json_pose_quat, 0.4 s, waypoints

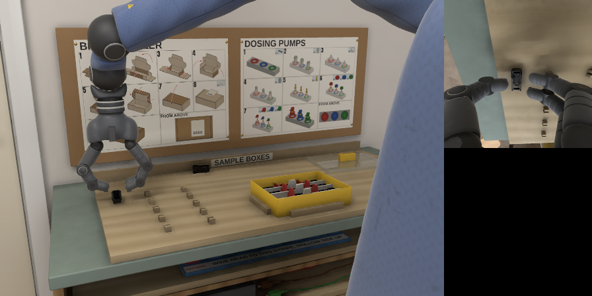R 783 274 44, -2 0 -100, -19 -98 0, 34, tips 0 -29 159, 15 28 161, -15 27 160. Base. Camera -125 426 364, 88 -41 -25, -42 -91 -1
{"arm": {"position": [0.783, 0.274, 0.044], "rotation": [0.001, -0.995, 0.097, 0.008], "gripper": 0.034, "thumb": [0.000, -0.029, 0.159], "index": [0.015, 0.028, 0.161], "middle": [-0.015, 0.027, 0.160]}, "base": [0.000, 0.000, 0.000]}

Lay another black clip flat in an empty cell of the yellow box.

{"arm": {"position": [0.782, 0.273, 0.043], "rotation": [0.001, -0.995, 0.098, 0.006], "middle": [-0.015, 0.028, 0.160]}}
